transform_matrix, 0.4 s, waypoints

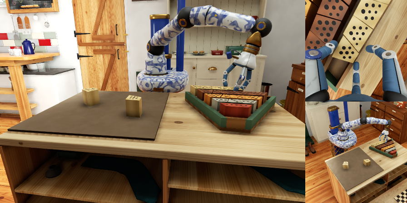R 455 398 83, 5 -32 -95, -99 8 -8, 71, tips 0 -58 147, 30 19 148, -31 18 148. Base. Camera 1320 185 285, -94 -16 -30, -16 99 -2
matrix: -0.100 -0.994 0.053 0.455 -0.944 0.078 -0.321 0.398 0.315 -0.082 -0.946 0.083; gripper: 0.071; thumb: 0.000 -0.058 0.147; index: 0.030 0.019 0.148; middle: -0.031 0.018 0.148
base: 0.000 0.000 0.000

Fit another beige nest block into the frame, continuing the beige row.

matrix: -0.454 -0.890 0.039 0.465 -0.860 0.426 -0.281 0.334 0.233 -0.161 -0.959 0.128; gripper: 0.070; thumb: 0.000 -0.056 0.147; index: 0.032 0.019 0.147; middle: -0.032 0.018 0.147
